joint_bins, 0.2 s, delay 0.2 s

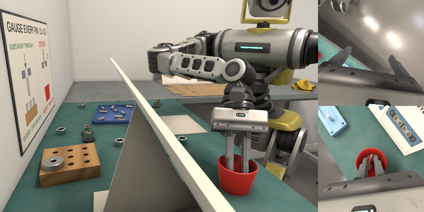R joints 81 -2 -90 84 -123 70 54, 467 155 848, 40 30 -87, 59 -80 0, 18. L joints 38 106 -31 112 105 -92 13, 303 463 960, 0 0 -100, 0 100 0, 110. Torso joints 330. Base. Camera 882 324 1096, -69 -67 -28, -70 71 3

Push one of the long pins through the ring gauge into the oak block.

133 127 133 125 140 134 118 43 128 128 128 128 128 128 128 255 128 128 128 128
